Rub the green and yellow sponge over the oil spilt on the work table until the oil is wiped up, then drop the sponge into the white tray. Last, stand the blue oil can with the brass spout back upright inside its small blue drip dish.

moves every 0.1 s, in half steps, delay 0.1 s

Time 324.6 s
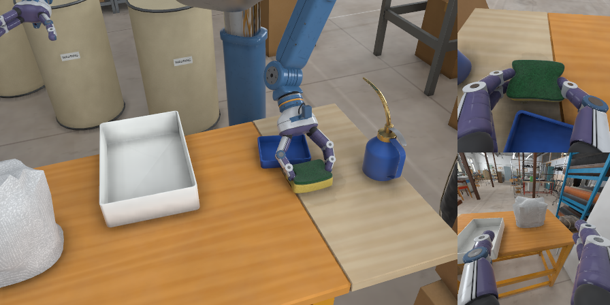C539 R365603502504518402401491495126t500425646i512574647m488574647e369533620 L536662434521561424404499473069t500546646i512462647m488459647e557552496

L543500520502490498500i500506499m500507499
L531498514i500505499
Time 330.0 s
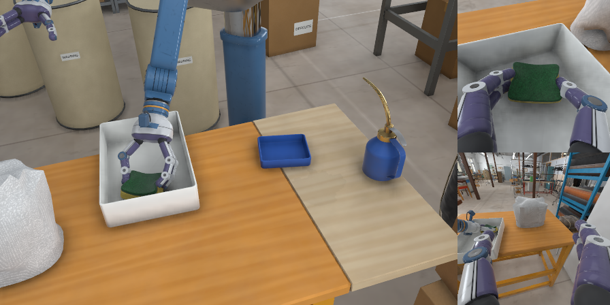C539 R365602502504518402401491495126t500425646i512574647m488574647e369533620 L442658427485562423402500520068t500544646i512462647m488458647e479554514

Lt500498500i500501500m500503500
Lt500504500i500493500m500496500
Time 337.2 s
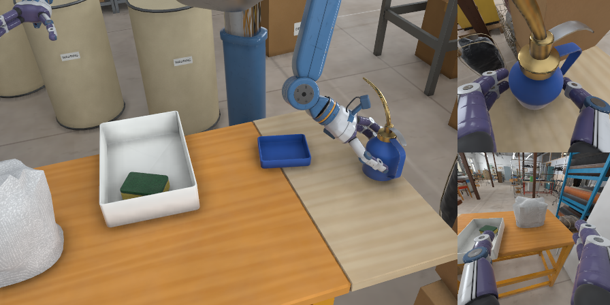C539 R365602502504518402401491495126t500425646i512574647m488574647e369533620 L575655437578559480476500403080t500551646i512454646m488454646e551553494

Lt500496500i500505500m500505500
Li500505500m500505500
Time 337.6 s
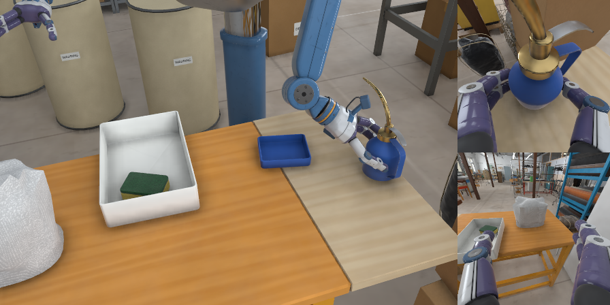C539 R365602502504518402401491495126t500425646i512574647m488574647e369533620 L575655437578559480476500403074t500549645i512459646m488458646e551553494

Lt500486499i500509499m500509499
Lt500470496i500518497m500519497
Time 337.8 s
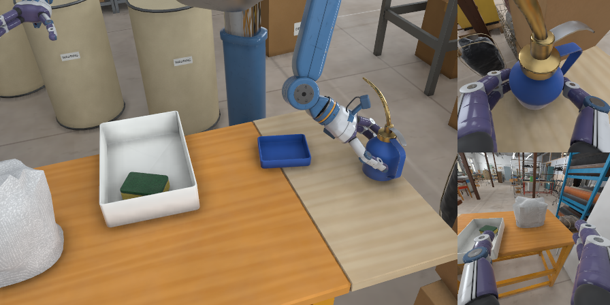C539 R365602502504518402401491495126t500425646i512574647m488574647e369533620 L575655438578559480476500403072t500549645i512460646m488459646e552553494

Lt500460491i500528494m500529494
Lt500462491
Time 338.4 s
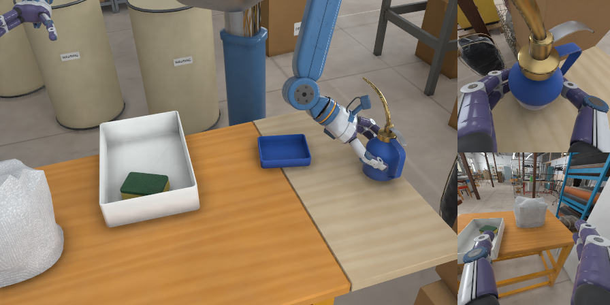C539 R365602502504518402401491495126t500425646i512574647m488574647e369533620 L575655437578559481476500403069t500546645i512461646m488460646e552553494

L495472512
L485460513
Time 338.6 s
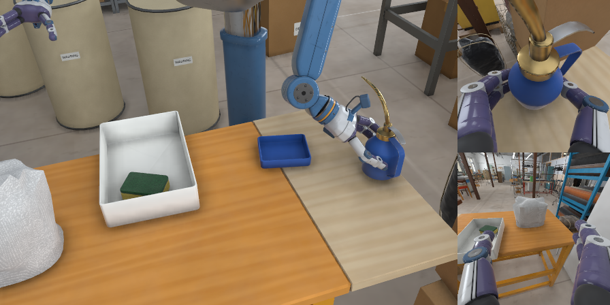C539 R365603501504518402401491495126t500425646i512574647m488574647e369533620 L574654438578559481475501403069t500546645i512461646m488460646e552551495

L475452517
L467458520500506498500
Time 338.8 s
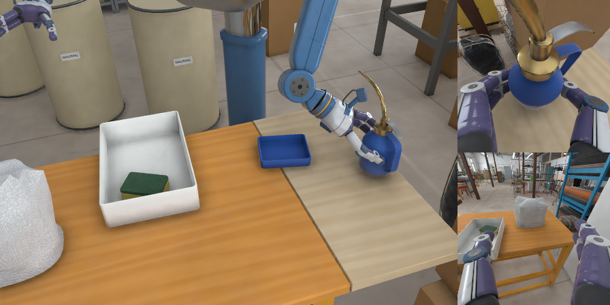C539 R365602502504518402401491495126t500425646i512574647m488574647e369533620 L570648439578559480475500403069t500546645i512461646m488460646e551548496

L465468524500512498500
L465480524500520498500
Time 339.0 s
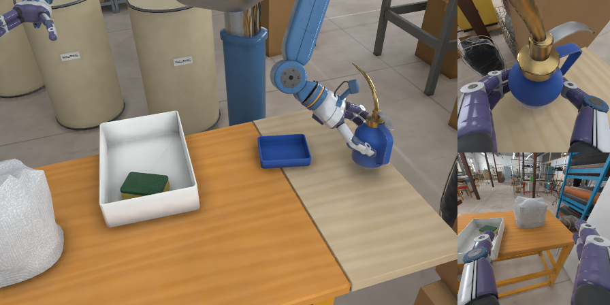C539 R365602502504518402401491495126t500425646i512574647m488574647e369533620 L565645441577559475469500405069t500546645i512461646m488460646e550544498

L465488524500528500500
L459494526500532500500
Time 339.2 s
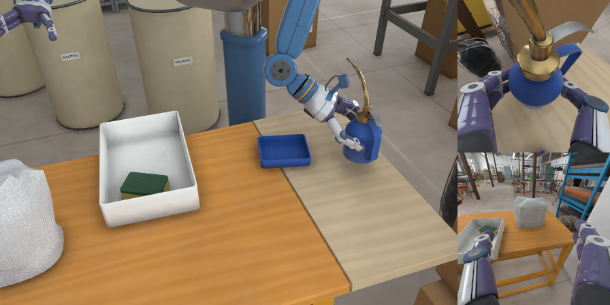C539 R365603502504518402401491495126t500425646i512574647m488574647e369533620 L561645442574559468461500408069t500546645i512461646m488460646e550542499

L452496530500534500500
L451496530500534500500
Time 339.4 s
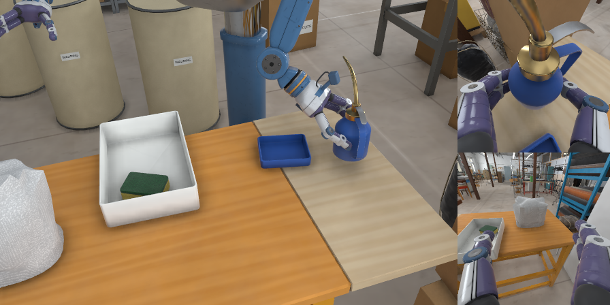C539 R365602502504518402401491495126t500425646i512574647m488574647e369533620 L554645446568559456446500416069t500546645i512461646m488460646e548539500

L449498530500532500500
L450498530500532500500
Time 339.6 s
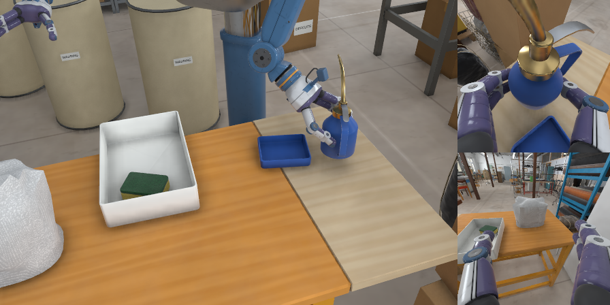C539 R365602502504518402401491495126t500425646i512574647m488574647e369533620 L549645447563559450438500421069t500546645i512461646m488460646e544537500

L451498530502532500500
L451498528502534500500
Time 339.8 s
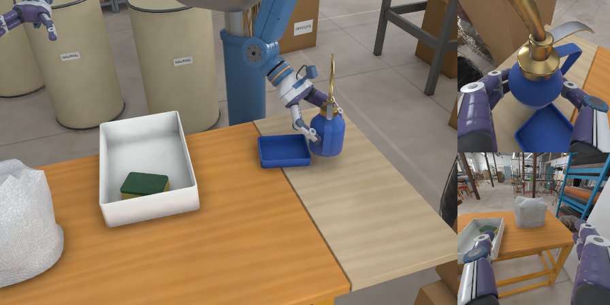C539 R365603502504518402401491495126t500425646i512574647m488574647e369533620 L543645450557559443429500430069t500546645i512461646m488460646e540535501

L451498528500534500500
L451498528500532500500
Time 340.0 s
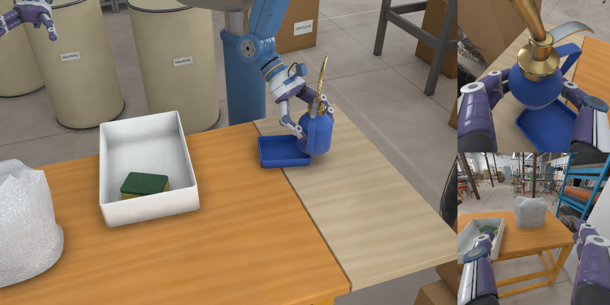C539 R365602502504518402401491495126t500425646i512574647m488574647e369533620 L535645453547559434419500442069t500546645i512461646m488460646e535534502

L453498526500530500500
L459498522500528500500
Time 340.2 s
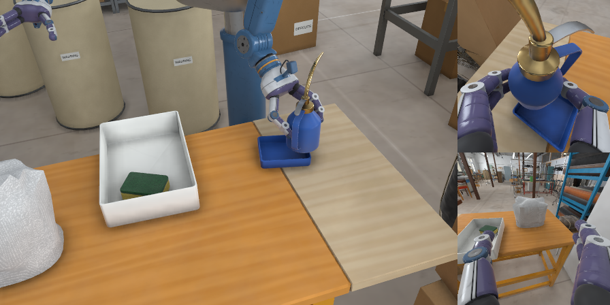C539 R365603502504518402401491495126t500425646i512574647m488574647e369533620 L529646455539559429413500451069t500546645i512461646m488460646e530532503

L467498518500522500500
L477498515500516500500
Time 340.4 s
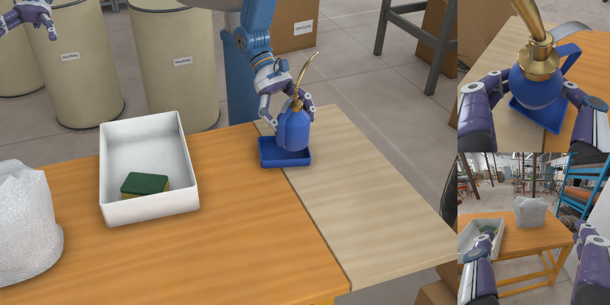C539 R365603502504518402401491495126t500425646i512574647m488574647e369533620 L526646457535559427410500457069t500546645i512461646m488460646e526532504

L485498511500512500500
L494498508500508500500
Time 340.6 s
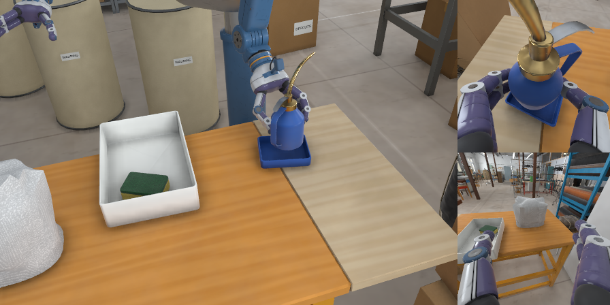C539 R365602502504518402401491495126t500425646i512574647m488574647e369533620 L523646457531559426408500461069t500546645i512461646m488460646e524531504

L500498506
hold
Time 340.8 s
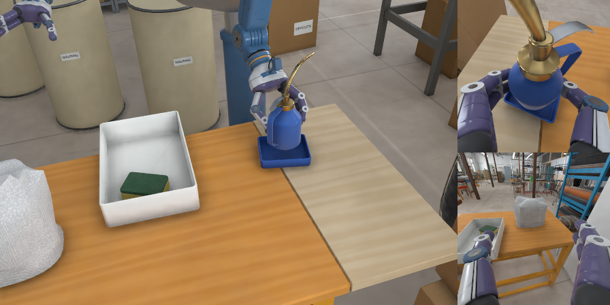C539 R365602502504518402401491495126t500425646i512574647m488574647e369533620 L523646458530559425407500463069t500546645i512461646m488460646e523531504

hold
L504504502
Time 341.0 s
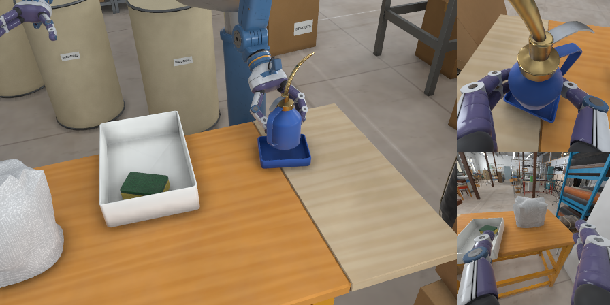C539 R365602502504518402401491495126t500425646i512574647m488574647e369533620 L523646458530559425407500463069t500546645i512461646m488460646e523531504

L504514502
L504522502
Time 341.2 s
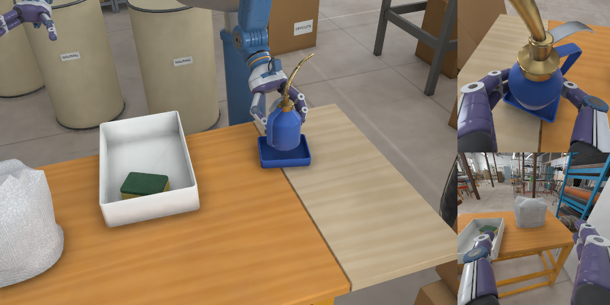C539 R365602502504518402401491495126t500425646i512574647m488574647e369533620 L523648458530559425407500463069t500546645i512461646m488460646e522533503

L504524502
L504524502
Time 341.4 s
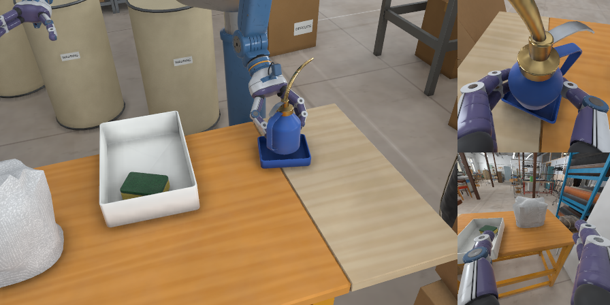C539 R365603502504518402401491495126t500425646i512574647m488574647e369533620 L523651457530559425407500463069t500546645i512461646m488460646e520536502

L504520504
L504514504
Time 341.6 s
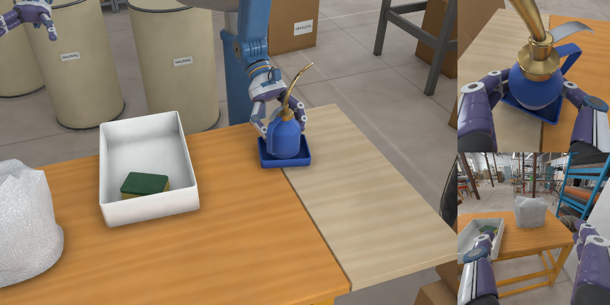C539 R365603502504518402401491495126t500425646i512574647m488574647e369533620 L523653457530559425407500462069t500546645i512461646m488460646e518538500

L502508504
hold
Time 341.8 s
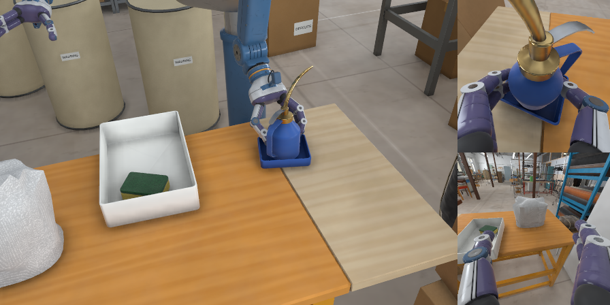C539 R365602502504518402401491495126t500425646i512574647m488574647e369533620 L523655457530559425407500463069t500546645i512461646m488460646e517539500

L504500504
hold
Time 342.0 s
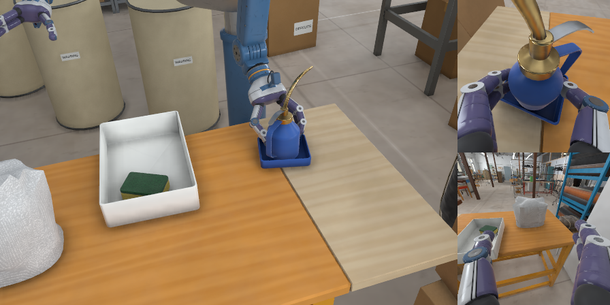C539 R365602502504518402401491495126t500425646i512574647m488574647e369533620 L522655457530559425407500463069t500546645i512461646m488460646e517539500

hold
L502496502
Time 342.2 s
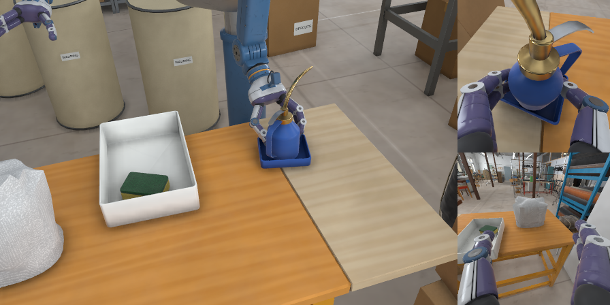C539 R365602502504518402401491495126t500425646i512574647m488574647e369533620 L522655457530559425407500463069t500546645i512461646m488460646e517539500

hold
hold
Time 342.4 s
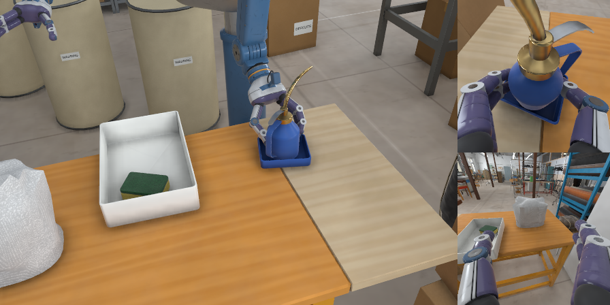C539 R365603502504518402401491495126t500425646i512574647m488574647e369533620 L522654457530559425407500463069t500546645i512461646m488460646e517539500

hold
L504498504
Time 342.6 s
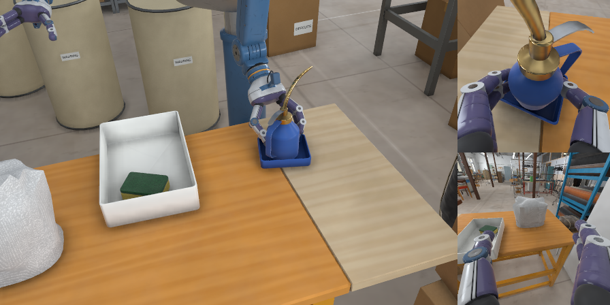C539 R365603502504518402401491495126t500425646i512574647m488574647e369533620 L522654457530559425407500463069t500546645i512461646m488460646e517539500

Lt500474496i500520497m500521497
Lt500494500i500505500m500505500
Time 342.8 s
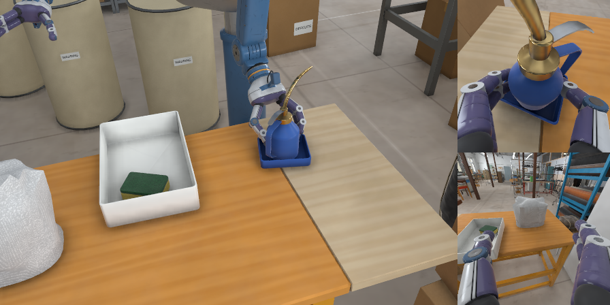C539 R365602502504518402401491495126t500425646i512574647m488574647e369533620 L522654457530559425407500463069t500546645i512461646m488460646e517539500

Lt500502500i500499500m500499500
Lt500503500i500497500m500497500
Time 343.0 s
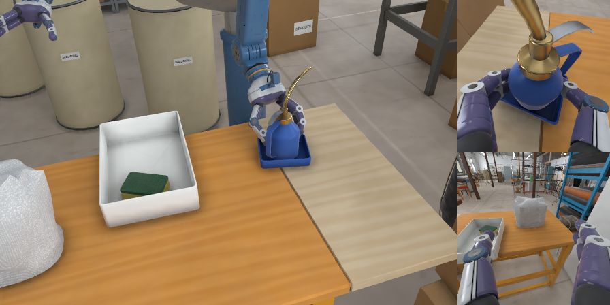C539 R365602502504518402401491495126t500425646i512574647m488574647e369533620 L522654457530559425407500463072t500548645i512460647m488459646e516539500

Lt500506500i500491500m500492500
Lt500512500i500484500m500485500
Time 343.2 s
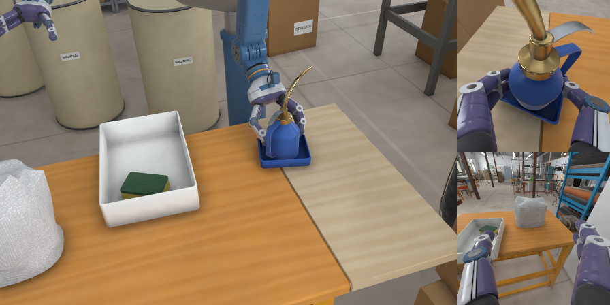C539 R365602502504518402401491495126t500425646i512574647m488574647e369533620 L522654457530559425407500463077t500550645i512457647m488456646e517539500

Lt500509500i500487500m500488500
L504500502t500503500i500493500m500493500
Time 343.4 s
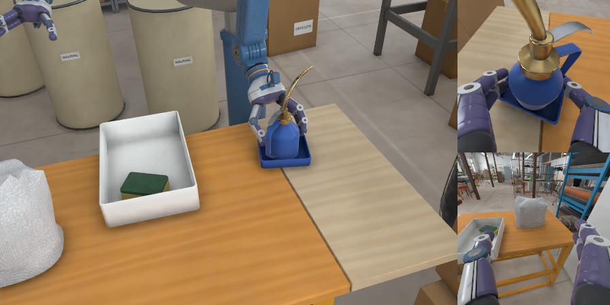C539 R365602502504518402401491495126t500425646i512574647m488574647e369533620 L522654457530559425407500463095t500558645i512446647m488446647e517539500

hold
hold
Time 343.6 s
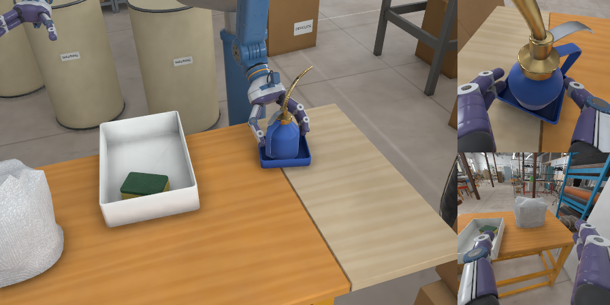C539 R365602502504518402401491495126t500425646i512574647m488574647e369533620 L522654457530559425407500463096t500557645i512445647m488445647e516539500

L504496504t500505500i500494500m500494500
L502490510502498500500t500510500i500490500m500490500
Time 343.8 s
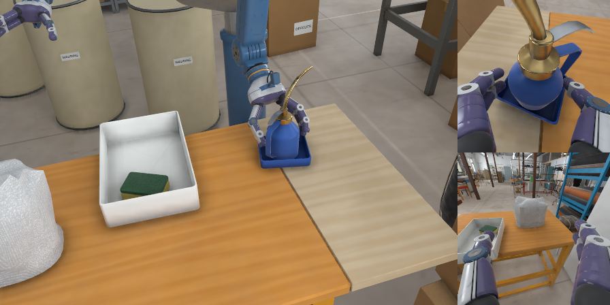C539 R365602502504518402401491495126t500425646i512574647m488574647e369533620 L522654457530559425407500463097t500557645i512444647m488444647e516539500

L497482518
L489474525504496502500t500505500
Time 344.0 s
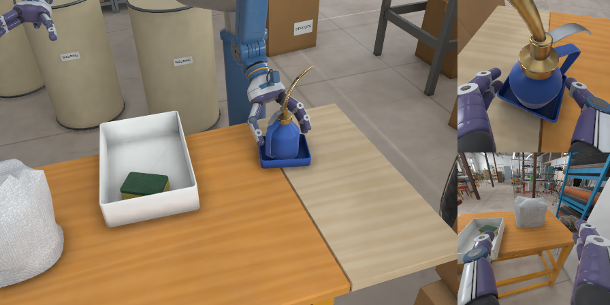C539 R365602502504518402401491495126t500425646i512574647m488574647e369533620 L521653459531560426408500462111t500565645i512436647m488436647e514537502

L484468531506494502500
L480462537510492504500
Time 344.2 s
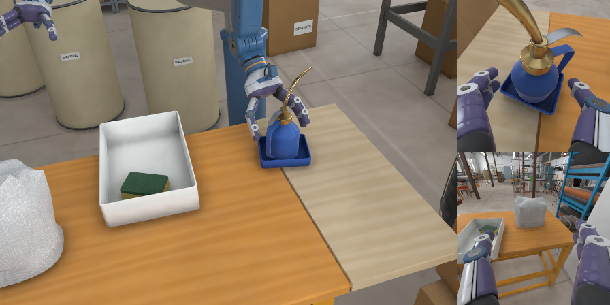C539 R365602502504518402401491495126t500425646i512574647m488574647e369533620 L519649462531562428408500460114t500566645i512435647m488435647e509532508

L480460543514490507500
L482464541514490507500
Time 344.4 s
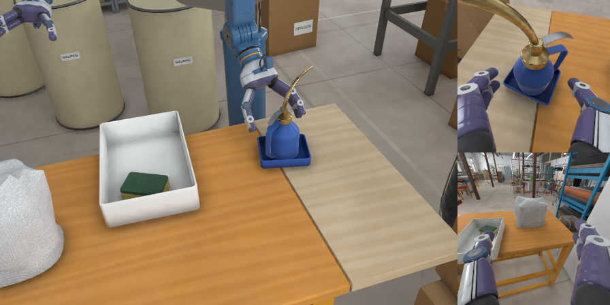C539 R365603502504518402401491495126t500425646i512574647m488574647e369533620 L517644467533567433410500456114t500566645i512435647m488435647e503525516

L484470537512492505500
L486476531510494504500
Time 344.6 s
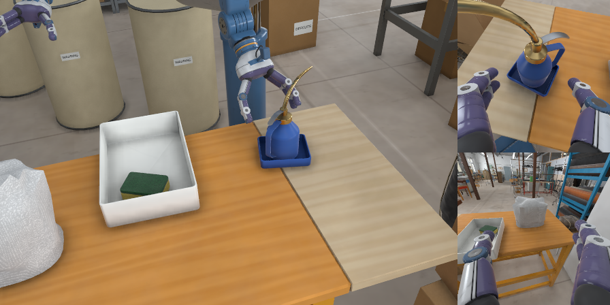C539 R365602502504518402401491495126t500425646i512574647m488574647e369533620 L515642470534569436411500454114t500566645i512435647m488435647e497521525

L489482523506496504500
hold
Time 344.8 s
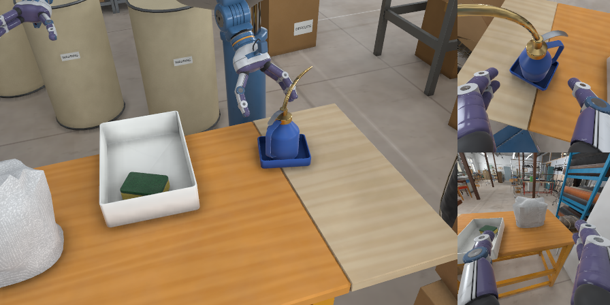C539 R365602502504518402401491495126t500425646i512574647m488574647e369533620 L514640472534571438412500452114t500566645i512435647m488435647e494519532

hold
L502500504
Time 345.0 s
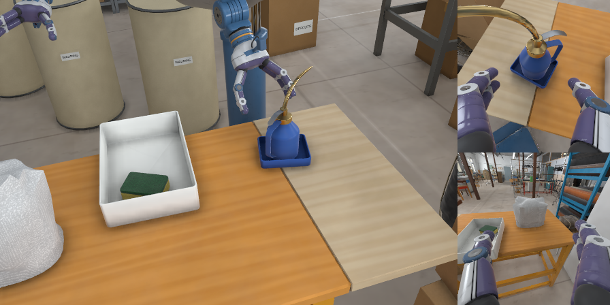C539 R365602502504518402401491495126t500425646i512574647m488574647e369533620 L514640473533571439412500452114t500566645i512435647m488435647e494519532

hold
hold
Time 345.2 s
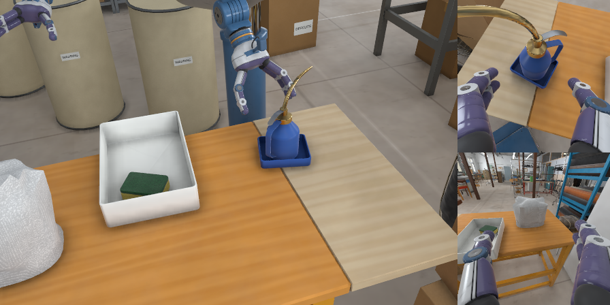C539 R365602502504518402401491495126t500425646i512574647m488574647e369533620 L514640473533572439412500452114t500566645i512435647m488435647e494519533

L502500506500500500500
hold
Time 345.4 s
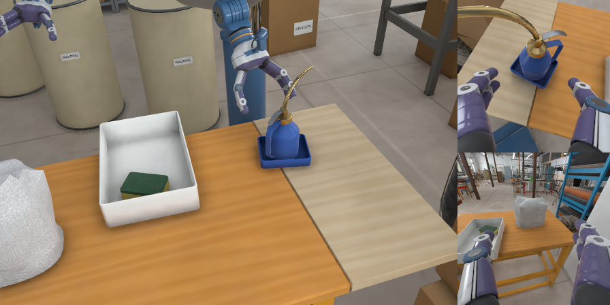C539 R365602502504518402401491495126t500425646i512574647m488574647e369533620 L514640473533572439412500452114t500566645i512435647m488435647e494519532

hold
hold
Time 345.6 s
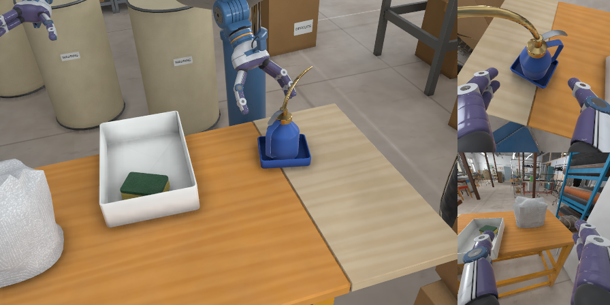C539 R365602502504518402401491495126t500425646i512574647m488574647e369533620 L514640473533572439412500452114t500566645i512435647m488435647e494519532

L500500506
hold
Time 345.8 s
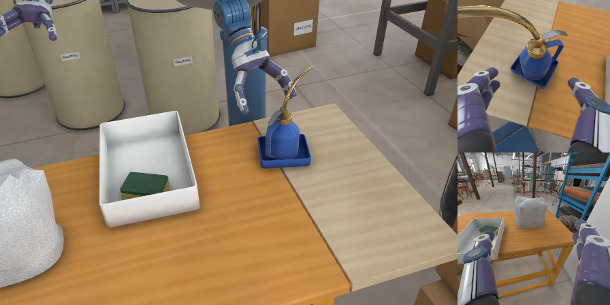C539 R365602502504518402401491495126t500425646i512574647m488574647e369533620 L514640473533572439412500452114t500566645i512435647m488435647e494519532

hold
hold
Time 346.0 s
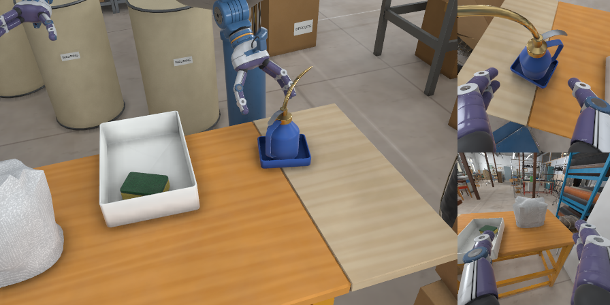C539 R365602502504518402401491495126t500425646i512574647m488574647e369533620 L514640473534572439412500452114t500566645i512435647m488435647e494519533

hold
hold
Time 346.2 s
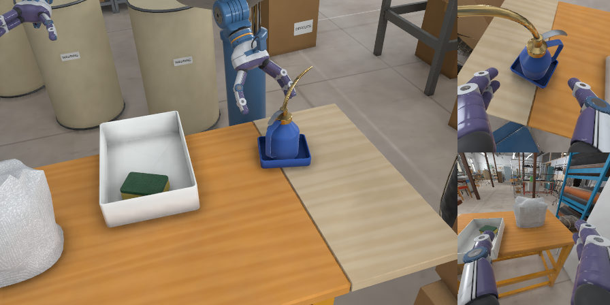C539 R365602502504518402401491495126t500425646i512574647m488574647e369533620 L514640473533572439412500452114t500566645i512435647m488435647e494519533

hold
hold
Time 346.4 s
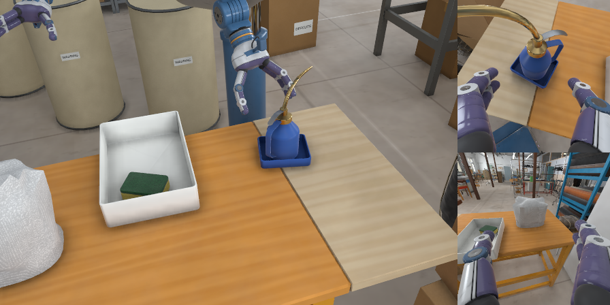C539 R365602502504518402401491495126t500425646i512574647m488574647e369533620 L514640473533572439412500452114t500566645i512435647m488435647e494519533

hold
hold
